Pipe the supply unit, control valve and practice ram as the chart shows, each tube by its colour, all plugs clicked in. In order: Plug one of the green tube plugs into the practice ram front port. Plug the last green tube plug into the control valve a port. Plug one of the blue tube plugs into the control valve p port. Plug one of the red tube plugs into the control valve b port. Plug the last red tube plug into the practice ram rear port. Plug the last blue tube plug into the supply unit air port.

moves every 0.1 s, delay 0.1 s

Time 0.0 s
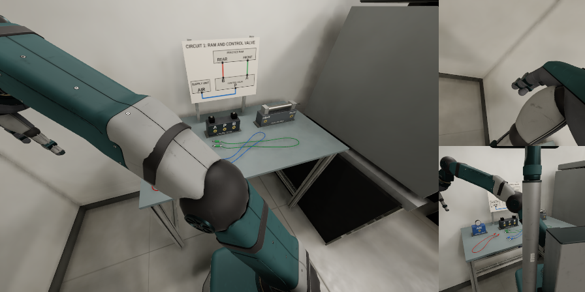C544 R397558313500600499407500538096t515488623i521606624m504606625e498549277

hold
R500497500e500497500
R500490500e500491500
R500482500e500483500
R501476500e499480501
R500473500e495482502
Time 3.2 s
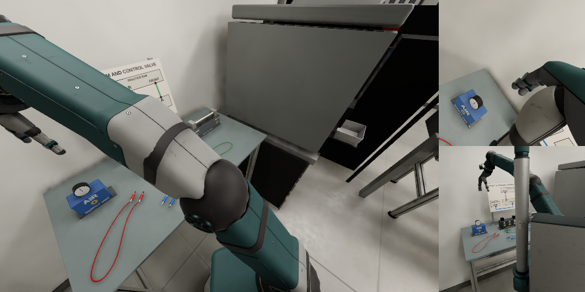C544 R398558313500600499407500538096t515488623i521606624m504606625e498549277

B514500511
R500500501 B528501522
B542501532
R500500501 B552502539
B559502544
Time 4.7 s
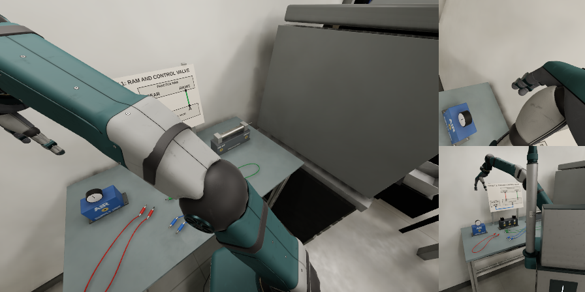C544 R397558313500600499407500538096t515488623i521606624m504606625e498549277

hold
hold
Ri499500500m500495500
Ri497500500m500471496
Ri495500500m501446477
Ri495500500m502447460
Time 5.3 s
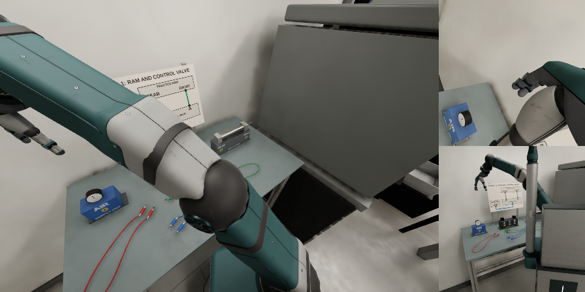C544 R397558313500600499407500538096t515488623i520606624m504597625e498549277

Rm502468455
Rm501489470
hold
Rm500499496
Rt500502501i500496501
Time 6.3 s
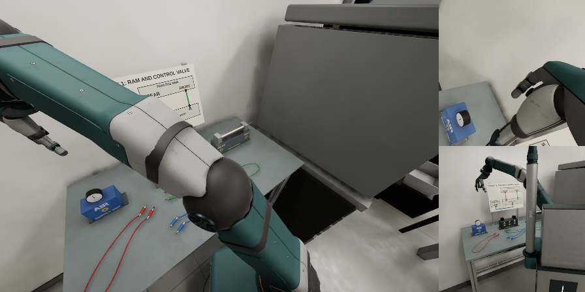C544 R397562316498600499409499541051t515499626i515587622m506543574e500548277

R504548527499508504500t500501497i501491490
R511553527499509504500t500504493i501492497
R516555524499508504500t500509486i500495499
R521554521499508504500t500511483i500496500
R526553517499508504500t500510487
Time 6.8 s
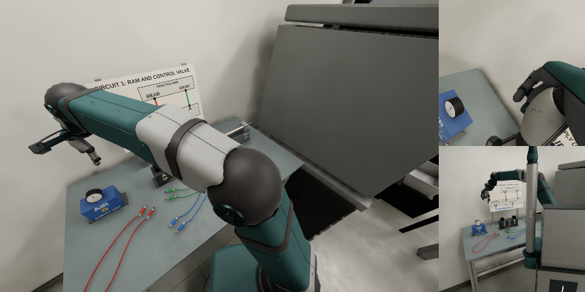C544 R400588328492600497415495553033t516509619i517571607m506543574e509543277

R531552514499508504500t501510494
R535551510499508504500t501506499
R538549506499507503500t500503499i501494498m500500499
R541548503500507503500t500502499i500499500m500501500
R543546499499507503500t500502500m500500501
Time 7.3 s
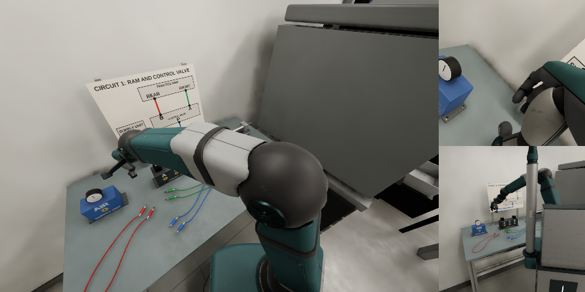C544 R416616334484599497425490565019t517522607i517568607m506543574e519539275

R545544496499507503500t500504499i500498500m500500499
R544543495499507503500t501500500i500501500m500499500
R543545496499507503500t501501500
R536544499500507502500m500500501
R527540503500506502500
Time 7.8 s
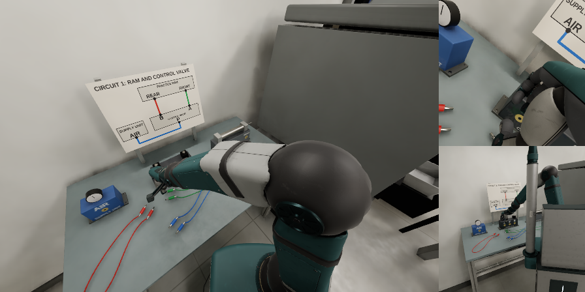C544 R438640332477597498435486574016t517524606i517568607m506543574e525537273

R518533505500505501500
R512525505500504501500
R508516504
R506510503500501500500
R503505502500501500500
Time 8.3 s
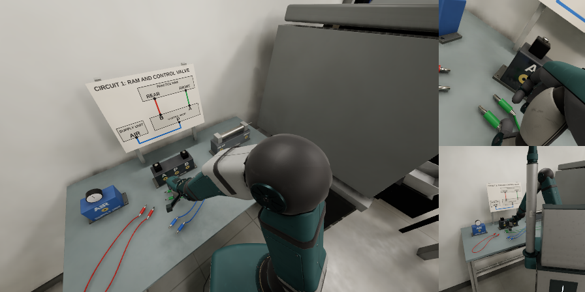C544 R447656334474597500441484579016t517525606i517569607m506543574e521539279

hold
hold
hold
R499501500
R498503499
R497504499500499500500
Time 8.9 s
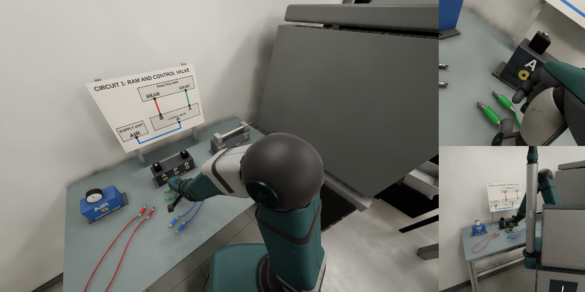C544 R448657334474597500442484580016t517525606i517569607m506543574e520540280

R496504499
R497504499500499500500
R497505499
R497505499
R498505499500499500500
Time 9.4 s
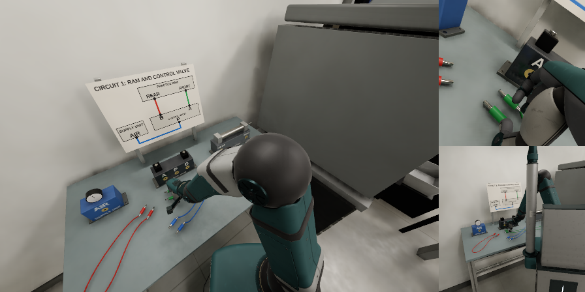C544 R446660334474597500441484579016t517525606i517569607m506543574e517541281

R498505499
R499506500
R500506500
R500506500
R500505500
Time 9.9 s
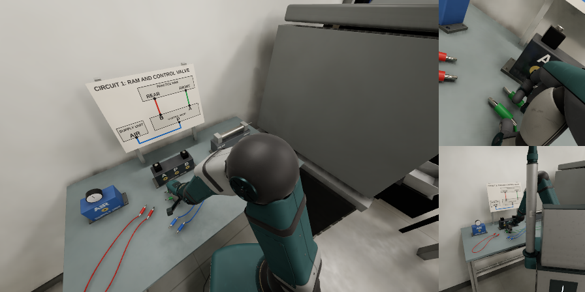C544 R445663333475597500440484578016t517525606i517569607m506543574e515542283

R500505500
R501506500
R501506500
R500500500
Rt499499501
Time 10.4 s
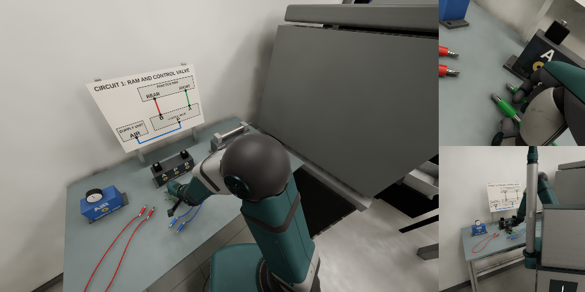C544 R445665333475597500440484578015t518526606i517569607m506543574e513543285

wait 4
Rt500501500i500499500
R501501500t500505500i500496500
R501502500
R500502500i500496500
Ri500496500
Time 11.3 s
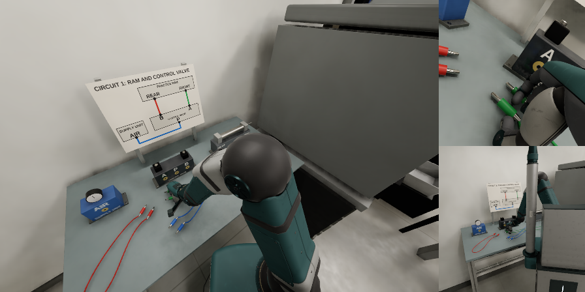C544 R446665333475597500440484578010t517529606i517566607m506543574e513543285

Ri500496500
Rt500497500i501495500
Ri501495500
Ri501495501
Ri500495500
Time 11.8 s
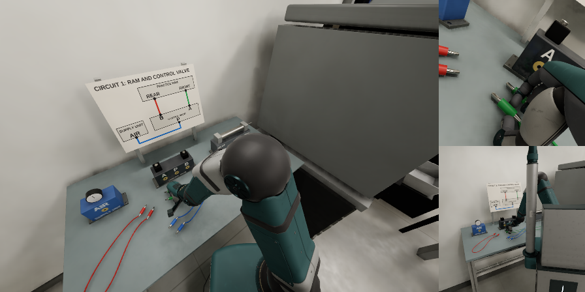C544 R445665333475597500440485578007t517529605i519559608m506543574e513543285

Rt500498501i500495500
Ri501495500
Ri501497500
Rt500501500i500498498m500500499
Rt500505499i500497497m500500497
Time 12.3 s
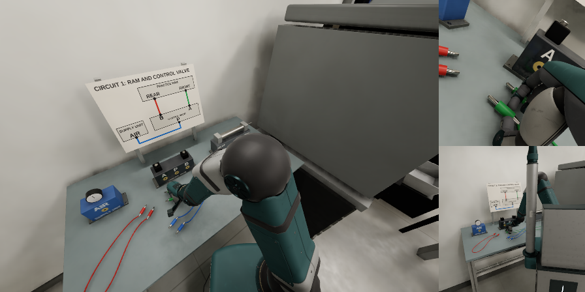C544 R445665333475597500440485578006t517528606i519554608m506543574e513543285

Rt501507498i501495496
Rm500500497
Rt500505498i501493497m500500497
R500501500t500504498m500500497
R500499500m500500497
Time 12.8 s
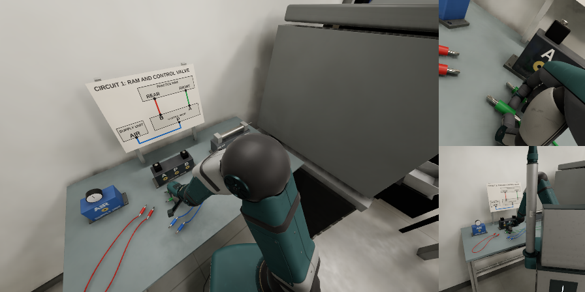C544 R445665333475597500440484578001t518533606i519555608m506543570e513544285

R500496501m500500497
R500492501t500502498i501493496m500500497
R500487500t500499498i501495497m500500497
R500483499t500499499
R500480500m500501498
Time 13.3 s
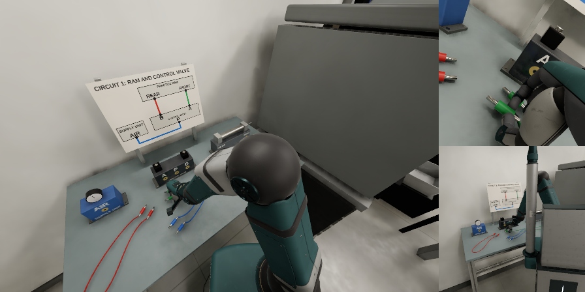C544 R446661333474597500440484578002t518532606i519554608m506544565e515542283

R500481500i501496498m500501500
R500485500
R500491500
hold
hold
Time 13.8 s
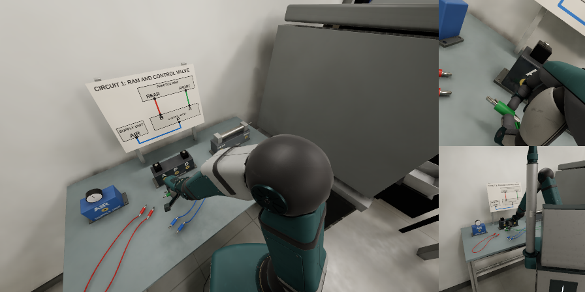C544 R445654333474597500440484578003t518531606i519554608m506544565e521539278

hold
R504495503499502500500t500503499i501495498
R510489507498504500500t500503498m500500499
R517483513497506499500t500504498i501494497m500500498
R523479518496509499500t500504497i500492496
R533478525495513499500t501507496i501490494
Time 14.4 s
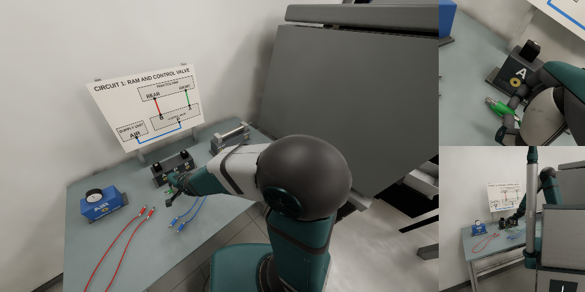C544 R449650336475597499444487582002t518532606i520554609m506545564e525537276

R542479530494516499500
R547486534493518499500t501508495i503488493
R550494536493520499500t500509494i502486491
R552498537493520499500t501511493i503485490
R553500537493520500500t501513492i504483489m500501500
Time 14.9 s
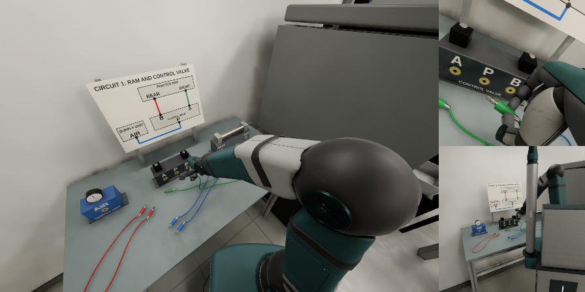C544 R470641351474597495471498596001t518533607i519555609m506544563e534535272

R553500536493520500500t501514491i504482487
R554501537493520500500
R555500537493520500500t501514490
R555501536493520501500
R555501536494519501500
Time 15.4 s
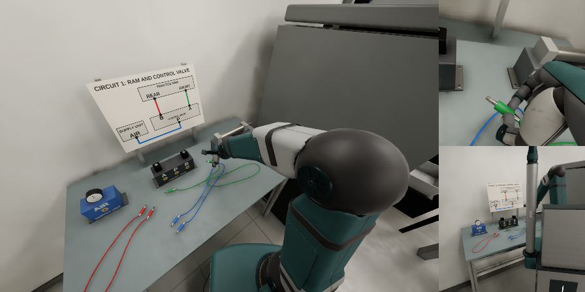C544 R496641369471595491507511599001t518533607i519554609m506545563e537536278

R555501536494519501500
R555501536494518501500
R554501535494518502500
R555501535494518502500
R555500535494517502500
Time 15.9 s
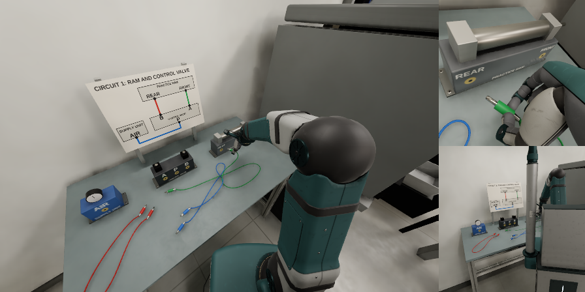C544 R522641387464593491539524589001t518534607i519555609m506545563e541539290

R554501535495516502500
R553502534495516502500
R552506535494516503500
R547512534494515503500
R531523528494511503500
